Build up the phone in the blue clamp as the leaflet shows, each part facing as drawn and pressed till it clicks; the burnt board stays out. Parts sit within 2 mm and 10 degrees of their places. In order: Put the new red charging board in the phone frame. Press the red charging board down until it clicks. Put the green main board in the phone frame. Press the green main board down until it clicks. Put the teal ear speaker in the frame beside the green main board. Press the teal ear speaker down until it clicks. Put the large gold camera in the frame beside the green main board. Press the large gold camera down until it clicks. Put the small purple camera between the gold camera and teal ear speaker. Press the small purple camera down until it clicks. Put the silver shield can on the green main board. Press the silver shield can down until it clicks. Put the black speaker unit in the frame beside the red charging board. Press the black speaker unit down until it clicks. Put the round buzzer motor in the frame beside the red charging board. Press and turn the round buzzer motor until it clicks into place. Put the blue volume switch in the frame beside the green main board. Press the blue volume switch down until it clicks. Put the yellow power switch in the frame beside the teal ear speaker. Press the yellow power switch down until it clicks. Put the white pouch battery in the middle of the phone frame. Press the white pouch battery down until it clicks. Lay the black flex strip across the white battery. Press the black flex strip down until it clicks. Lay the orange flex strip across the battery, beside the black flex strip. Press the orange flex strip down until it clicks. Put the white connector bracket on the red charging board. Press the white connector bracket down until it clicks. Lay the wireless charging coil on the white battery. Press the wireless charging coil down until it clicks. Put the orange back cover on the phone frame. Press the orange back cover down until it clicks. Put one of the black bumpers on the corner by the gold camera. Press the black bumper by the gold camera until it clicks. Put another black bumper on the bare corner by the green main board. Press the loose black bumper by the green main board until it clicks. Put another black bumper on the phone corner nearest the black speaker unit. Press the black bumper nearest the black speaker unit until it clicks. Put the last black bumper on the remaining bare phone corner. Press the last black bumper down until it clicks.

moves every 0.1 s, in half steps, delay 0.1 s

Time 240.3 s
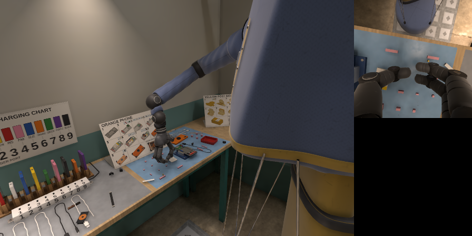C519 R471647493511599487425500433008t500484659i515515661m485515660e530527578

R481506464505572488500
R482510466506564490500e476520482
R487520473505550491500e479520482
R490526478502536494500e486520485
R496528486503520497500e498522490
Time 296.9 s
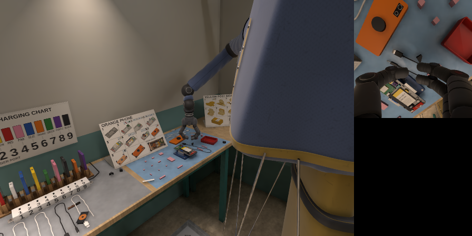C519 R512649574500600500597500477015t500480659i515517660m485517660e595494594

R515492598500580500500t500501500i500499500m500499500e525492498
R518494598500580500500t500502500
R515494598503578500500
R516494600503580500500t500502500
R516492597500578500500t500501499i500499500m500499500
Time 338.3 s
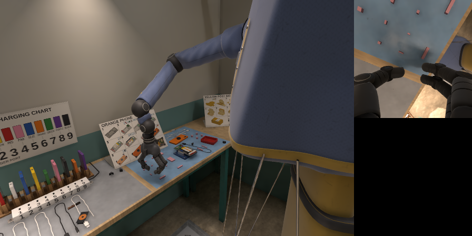C519 R450649469501600501592499462036t500470659i515528660m485528661e489512555

R401494410499480502500e416502413
R402496411499480502500e419498408
R399494409500478503500
R401494410500478503500
R401494410502480501500
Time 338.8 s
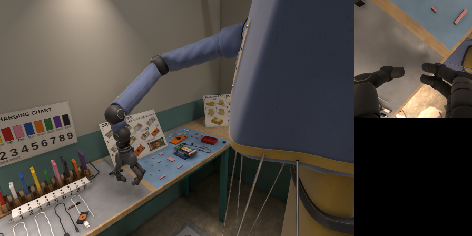C519 R423648446501600500598499480036t500470659i515528660m485528661e468513531

R401494410502480501500
R402494411500480503500
R402496411499480502500e446496386
R402496411499480502500
R405500414500482503500
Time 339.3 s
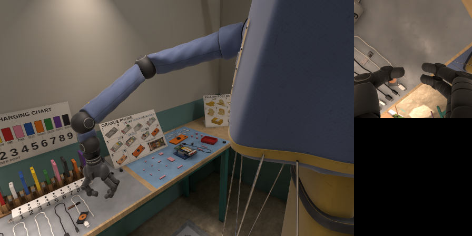C519 R397648423502600500600498498036t500470659i515528660m485528661e452512501

R420516427500486503500
R443534447500490503500
R471542472
R491536492
R502520501
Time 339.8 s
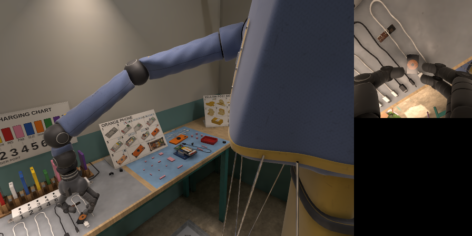C519 R384655411501600500600499506036t500470659i515528660m485528661e448517481

R503506503
hold
hold
hold
hold
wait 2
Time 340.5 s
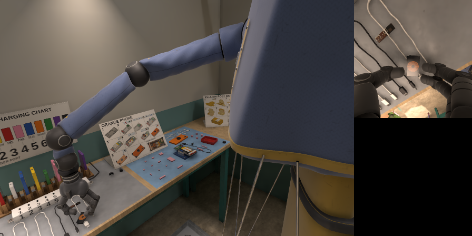C519 R384656411500600500600500506036t500470659i515528660m485528661e449518481

hold
R501500498
R501506498500498500500
R503510500500496500500
R503510500502496501500
R501508498
R501508496500498500500
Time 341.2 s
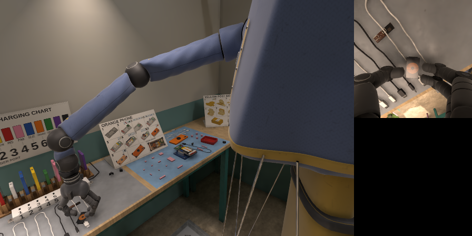C519 R384659412500600500600500508036t500470659i515528660m485528661e449519481

R501510498
R501510498
R501510498
R503508497
hold
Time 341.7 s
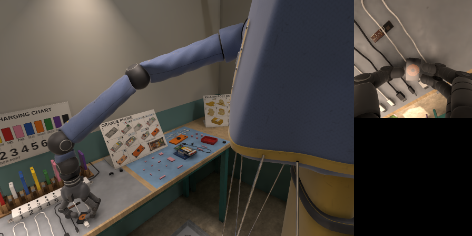C519 R384662412501600500600499509036t500470659i515528660m485528661e449521480

R503500497
hold
hold
R501498498t500507500i500495500m500494500
hold
Ri500495500m500494500
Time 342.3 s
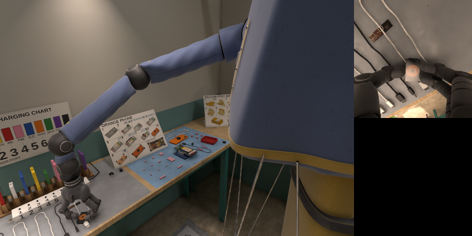C519 R384662411500600500600500509027t500475659i515525660m485524661e449522479

Rt500503500i500495500m500496500
Rt500499499i500499499m500498498
Rt500500498i500499499m500498498
R501500498
Rt500503499i500498500m500498500
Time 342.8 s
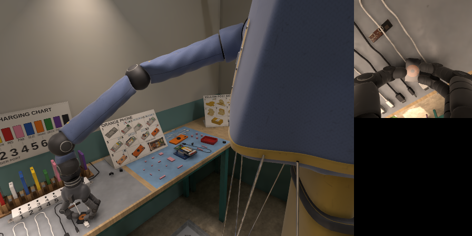C519 R384662411501600500600499509025t500475658i515522659m485522659e449522479

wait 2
Rm500497499
R501490498
R501472498
R510450506
R524434521
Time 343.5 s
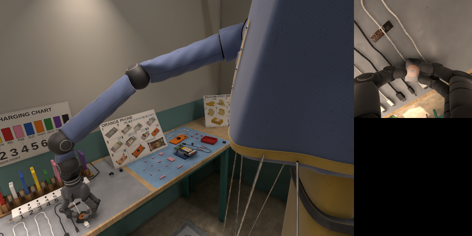C519 R384659412500600500600500509024t500475658i515522660m485522660e449518482

R545440545500502500500
R570462569500506500500
R585482585500512500500e534486613
R591492590500516497500e541492611
R591496590500520497500e547498607
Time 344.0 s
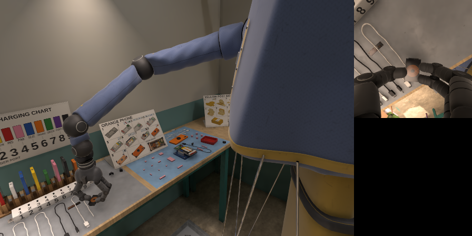C519 R399649427499600500600501503024t500475658i515522660m485522660e456511509

R592498589500522497500e555504610
R591498588500522497500e559502605
R592496592500524497500e563502601
R591496590500524497500e569498600
R592498589501524498500
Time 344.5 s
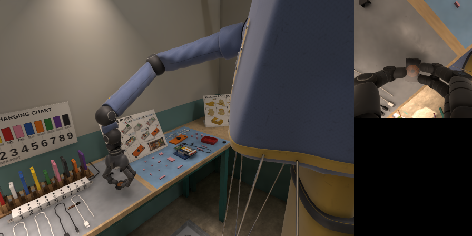C519 R423648451500600500598500483024t500475658i515522660m485522660e472511537

R591498588501522498500
R592496589501522498500
R589496589500524497500
R589496589500524497500e592490586
R588496588500522500500e596486582
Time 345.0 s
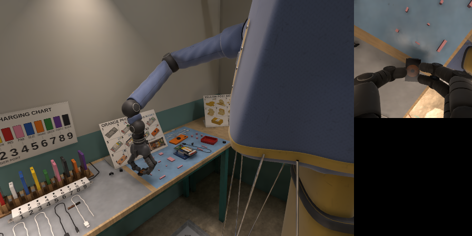C519 R446648475500600500593500462024t500475658i515522660m485522660e494510561

R591496588500522500500
R592496589501524498500t500503499i500497499
R589496589501524498500
R588496588501524498500e616484565
R589496586498522499500e621480559
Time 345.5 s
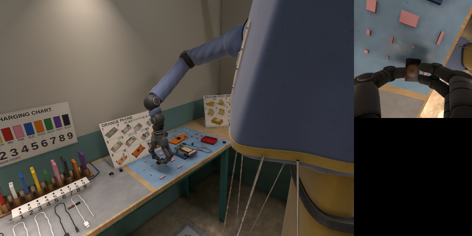C519 R469647499500600500583500444024t500475659i515522660m485521660e523507580

R588494588500522500500e628480554
R589496589501520498500e632480549
R591496588501518498500e637480543
R592496589500514500500e638476534
R585498582500508500500e631482524
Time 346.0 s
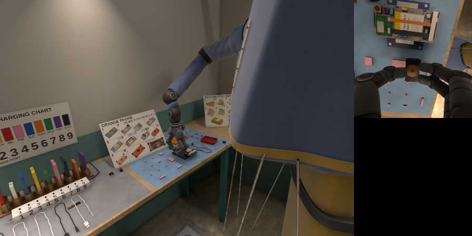C519 R493647523500600500571500430024t500475659i515522660m485521660e557501592

R571504570e610484517
R553514549
R527522527
R511520509
hold
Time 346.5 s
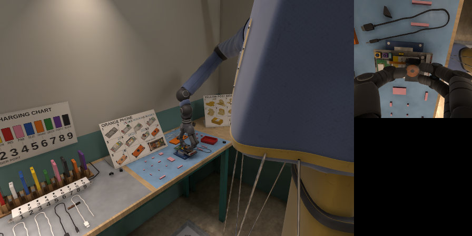C519 R506650537501600500570499428024t500475659i515522660m485521660e573500594

hold
hold
hold
hold
R500498497
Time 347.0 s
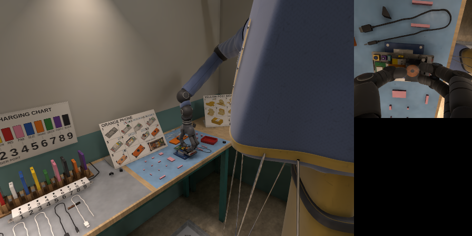C519 R507651537501600500569499428024t500475659i515522660m485521660e573500594

hold
hold
hold
R503504497503502503500
R503510497505504504500
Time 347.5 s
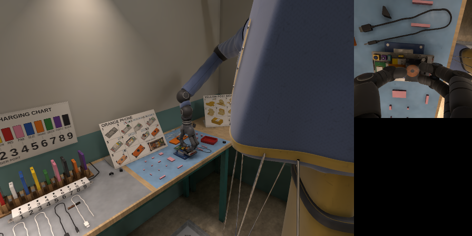C519 R506652537500600500569500428024t500475659i515522660m485521660e573500594

R503508497503504503500
R501502496
hold
hold
R501500498m500498500
R501502498
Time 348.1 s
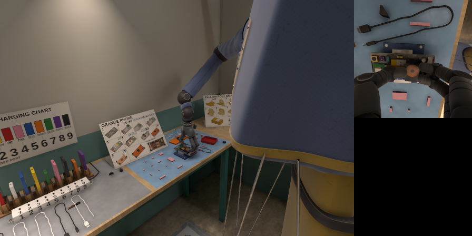C519 R506653537499600502568502427024t500475659i515522660m485521660e573501594

R501502498
R500502497
hold
Rt500502499m500499500
R501498498i500498499
hold
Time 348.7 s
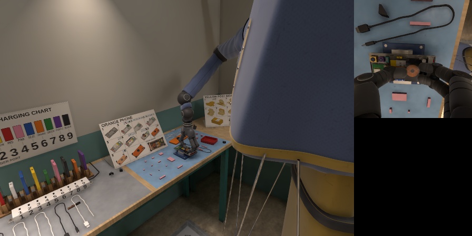C519 R506654537499600502568502427024t500475659i515522660m485521660e572502594

hold
Rt500501500i500499500
Rt500499500i500501500m500501500
Rt500497500i500502500m500502500
Rt500496500i500504500m500504500
Rt500495500i500505500m500505500
Rt500497500i500504500m500505500
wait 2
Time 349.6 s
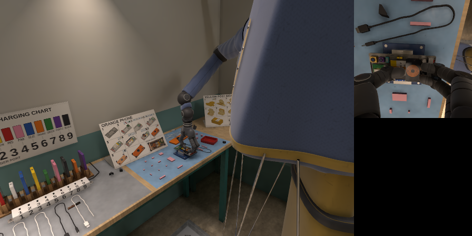C519 R506654537499600502568502427034t500470659i515527660m485527660e572502594

hold
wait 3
R502492494
R505488491
R516488482
R524494473498500499500
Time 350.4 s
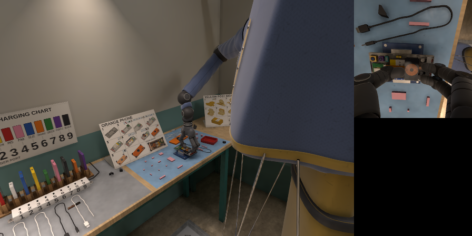C519 R508653535499600502568502427035t500470659i515528660m485528660e573501594

R522498474497500497500
R513500482497500497500
R507502492
R503504497
hold
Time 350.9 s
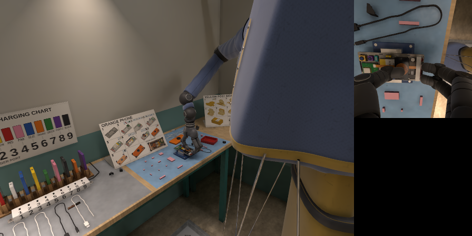C519 R511654532500600500568500427035t500470659i515528660m485528660e573502594

hold
Rt500501500
hold
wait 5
R501504496t500499501
R501508496
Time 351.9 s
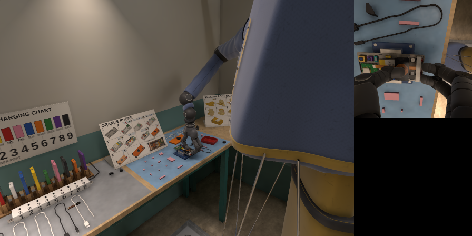C519 R511654532500600500568500427034t500471658i515528660m485528660e573502594

R503512497t500499501
R503516497
R503516497
R503512497t500499503
R503506497t500499504
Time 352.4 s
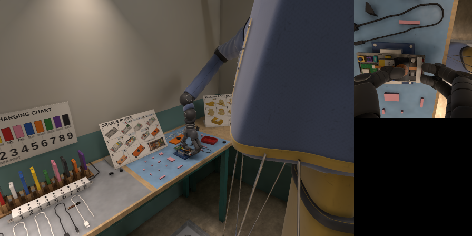C519 R511655532500600501568501426034t500471656i515528659m485528660e573503594

R504496495
R504488495t500499505e502490501
R503480497t500498504
R500482497t500499502
Rt500500498
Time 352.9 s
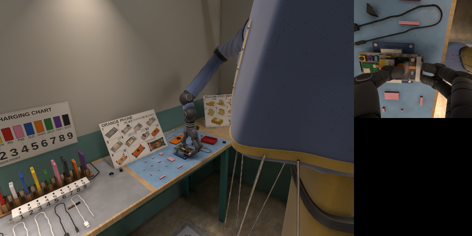C519 R511652532500600500568500427036t500470661i515528660m485528660e574501594

Rt500501497
hold
R500496500t500501499m500499500
R499490510i500499500
R495484524500502500500t500501500
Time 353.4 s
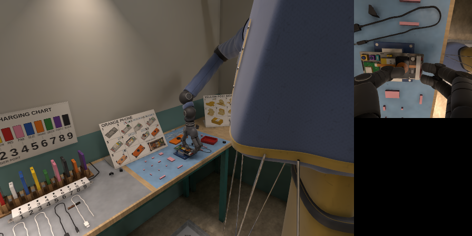C519 R511652532500600500568500427034t500471659i515528660m485528660e574501594

R486484549500510500500
R478488571500518500500
R471490591500530500500
R468492603500540500500
R466492609500548500500e513488501
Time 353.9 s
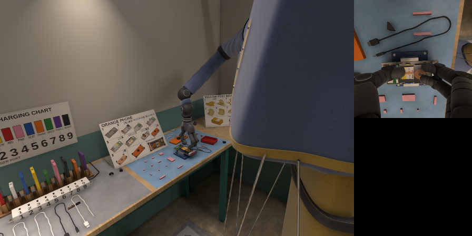C519 R505649550501600499555499416033t500472659i515527660m485527660e581498595

R466492611503554500500e504488501
R467490610503556500500
R467492607502554501500
R469492606502550501500
R469496606502546501500
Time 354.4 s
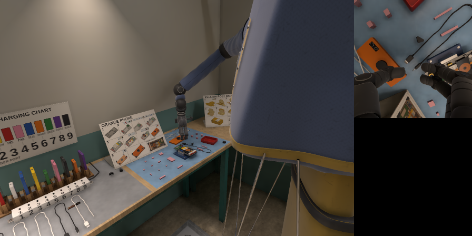C519 R496648579500600499510499401033t500472659i515527660m485527660e582496595

R473508588501536498500
R479522567501526498500e464508498
R488528535503514500500
R497526513
R501516498
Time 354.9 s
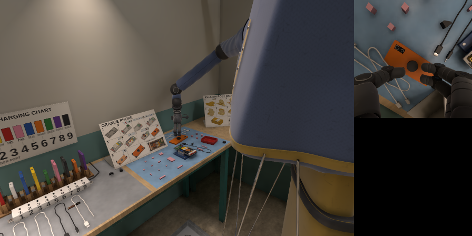C519 R491653597501600499485499401033t500472659i515527660m485527660e575498594

hold
hold
hold
hold
hold
hold
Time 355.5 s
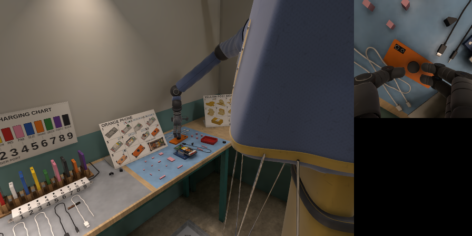C519 R490655597501600500485500401033t500472659i515527660m485527660e575499594

R503500497
R503504497500498500500
R501508496
R500508497
R500508497
R500508497
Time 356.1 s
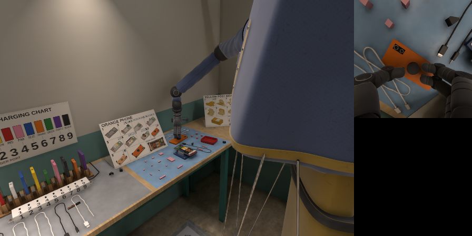C519 R491657597501600499486500401033t500472659i515527660m485527660e574500594

R500508497
R501508498
R501508498
R503506497
R503502497
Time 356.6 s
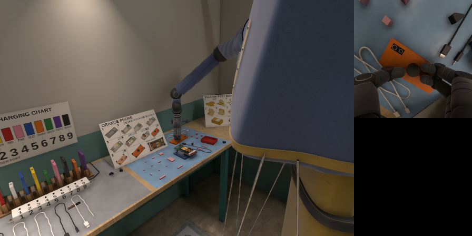C519 R490660597501600499486500401033t500472659i515527660m485527660e572501594

hold
hold
Rt500502500i500498500m500497500
Rt500504500i500495500m500495500
Rt500504500m500495500
Rt500504500i500495500m500495500
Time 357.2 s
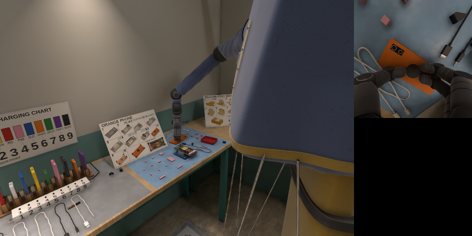C519 R491661597501600499486500401026t500475659i515523660m485523660e572501594

Rt500499500i500496500m500496500
Rt500500499i500499500m500498499
Rt500503497i500498498m500497497
Rt500506497i500497498m500496497
hold
Ri500496498m500495498
Ri500496499
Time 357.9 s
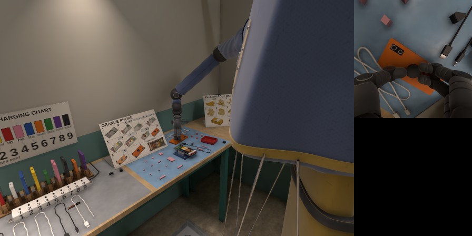C519 R491661597501600499486500401024t500475658i515521660m485522660e572501594

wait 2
R502494494
R504494490
R506494487
R506496487
R506494487
